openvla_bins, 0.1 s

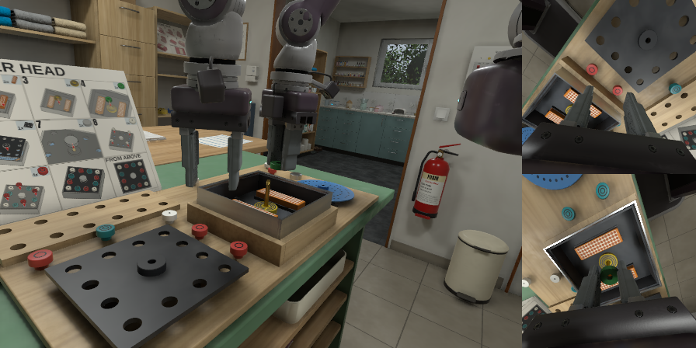R 37 -24 540, -9 95 28, 61 28 -74, 29. L -68 5 419, -6 93 35, -100 -7 3, 49. Base. Camera 262, 9 -95 -28

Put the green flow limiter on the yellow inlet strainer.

125 131 128 128 126 127 46 117 137 115 126 119 126 132 128 128 128
